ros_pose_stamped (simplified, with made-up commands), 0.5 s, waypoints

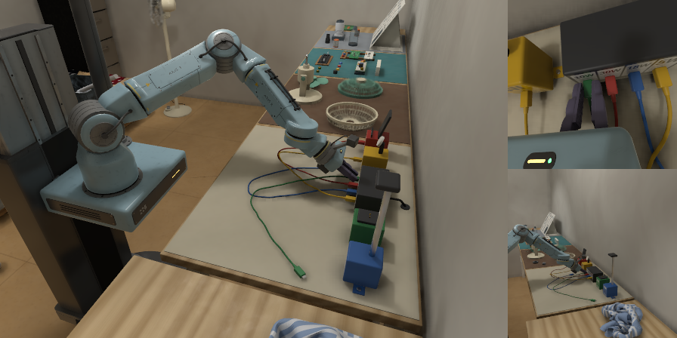R 716 200 41, 80 0 -60, 0 -100 0, 13. Base. Camera 719 -631 608, -28 78 -56, 95 32 -2
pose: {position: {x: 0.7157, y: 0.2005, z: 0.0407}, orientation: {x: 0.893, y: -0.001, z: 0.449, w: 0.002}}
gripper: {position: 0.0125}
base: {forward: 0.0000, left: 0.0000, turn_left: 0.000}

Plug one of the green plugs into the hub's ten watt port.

pose: {position: {x: 0.7147, y: 0.2002, z: 0.0417}, orientation: {x: 0.893, y: -0.001, z: 0.450, w: 0.002}}
gripper: {position: 0.0237}
base: {forward: 0.0000, left: -0.0002, turn_left: 0.000}
